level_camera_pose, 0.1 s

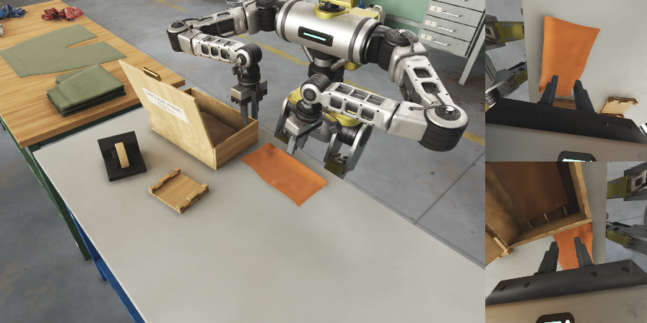R 23 641 953, 3 100 -4, 75 0 66, 31. L 155 640 802, -12 98 13, -75 0 -66, 31. Base. Camera 780, 0 66 76, 100 0 0
R506660488503600496575500566031 L539660450488598513425500434031 B500500500

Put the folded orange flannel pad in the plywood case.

R513665487504600496575500566031 L546665448488598513425499434031
